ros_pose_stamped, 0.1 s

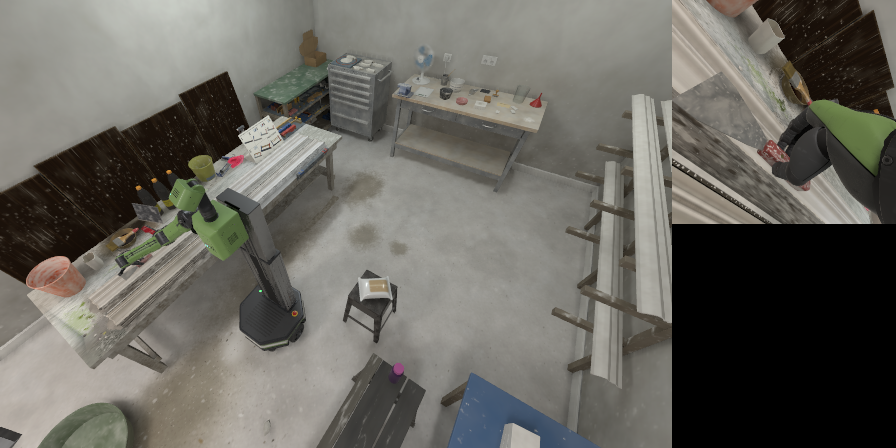R 340 -671 856, -37 0 -93, -1 -100 1, 15, tips 15 32 124, 22 62 125, 5 64 125, -12 56 120. Base. Camera 447 999 2388, -53 -37 -76, -54 84 -4
pose: {position: {x: 0.3395, y: -0.6706, z: 0.8563}, orientation: {x: 0.982, y: -0.005, z: -0.191, w: 0.003}}
gripper: {position: 0.0154}
thumb: {thumb_x: 0.0154, thumb_y: 0.0324, thumb_z: 0.1240}
index: {index_x: 0.0219, index_y: 0.0622, index_z: 0.1252}
middle: {middle_x: 0.0046, middle_y: 0.0636, middle_z: 0.1249}
ring: {ring_x: -0.0121, ring_y: 0.0555, ring_z: 0.1203}
base: {forward: 0.0000, left: 0.0000, turn_left: 0.000}

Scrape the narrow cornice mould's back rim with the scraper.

pose: {position: {x: 0.3404, y: -0.6706, z: 0.8562}, orientation: {x: 0.982, y: -0.006, z: -0.191, w: 0.004}}
gripper: {position: 0.0005}
thumb: {thumb_x: 0.0169, thumb_y: 0.0545, thumb_z: 0.1159}
index: {index_x: 0.0209, index_y: 0.0501, index_z: 0.1211}
middle: {middle_x: 0.0048, middle_y: 0.0536, middle_z: 0.1208}
ring: {ring_x: -0.0121, ring_y: 0.0556, ring_z: 0.1202}
base: {forward: -0.0575, left: 0.0000, turn_left: 0.002}
